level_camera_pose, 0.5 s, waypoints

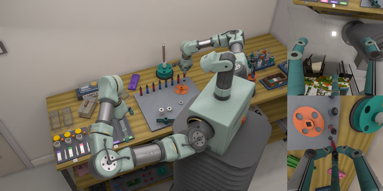R 169 1317 1446, -4 98 21, 11 -21 97, 11, tips 0 -14 146, 11 6 146, -13 7 146. L -181 966 739, 0 100 0, 58 0 81, 142, tips 0 82 147, 71 -41 147, -71 -41 147. Base. Camera 1429, -6 73 68, 100 8 0
R542829611496598521511479597011t500500500i500500500m500500500 L455741435500600500558500581142t500500500i500500500m500500500 B500500500

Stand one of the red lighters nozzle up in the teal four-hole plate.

R523819620497598518508483598000t500508496i491495495m509495495
